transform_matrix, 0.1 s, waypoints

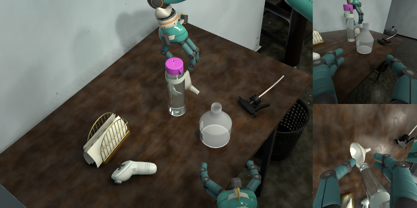R 468 -504 111, -24 15 -96, -82 50 28, 42, tips 0 -30 145, 12 29 146, -12 29 146. L 384 -129 84, 4 -98 -21, -100 -4 1, 100, tips 0 59 145, 12 -58 146, -12 -58 146. Camera 512 430 963, 4 -67 -74, -100 3 -8
right matrix: -0.523 -0.817 -0.242 0.468 -0.853 0.502 0.147 -0.504 0.002 0.283 -0.959 0.111; gripper: 0.042; thumb: 0.000 -0.030 0.145; index: 0.012 0.029 0.146; middle: -0.012 0.029 0.146
left matrix: 0.018 -0.999 0.042 0.384 -0.209 -0.045 -0.977 -0.129 0.978 0.008 -0.209 0.084; gripper: 0.100; thumb: 0.000 0.059 0.145; index: 0.012 -0.058 0.146; middle: -0.012 -0.058 0.146

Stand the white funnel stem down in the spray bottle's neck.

right matrix: -0.508 -0.828 -0.238 0.468 -0.861 0.487 0.145 -0.503 -0.004 0.278 -0.960 0.107; gripper: 0.036; thumb: 0.000 -0.025 0.145; index: 0.012 0.024 0.146; middle: -0.012 0.025 0.146
left matrix: 0.021 -0.999 0.042 0.384 -0.216 -0.045 -0.975 -0.129 0.976 0.011 -0.217 0.084; index: 0.012 -0.059 0.146
